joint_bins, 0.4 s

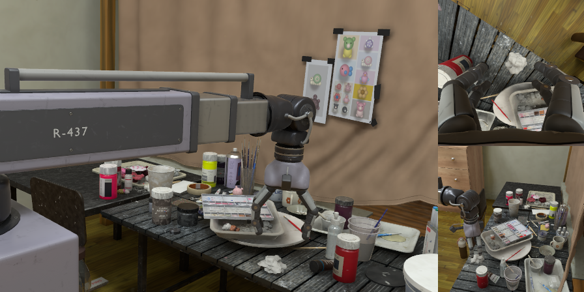R joints 8 67 67 0 -90 -132, 657 -85 102, 0 0 -100, -56 83 0, 80, tips 18 -48 147, 18 48 147, -18 48 147, -18 -48 147. Torso joints 412. Camera -127 -582 455, 74 65 -20, 67 -74 5

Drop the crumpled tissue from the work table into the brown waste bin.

128 128 128 128 128 128 162 128 128 128 128 128 128 128 128 128 128 128 128 102
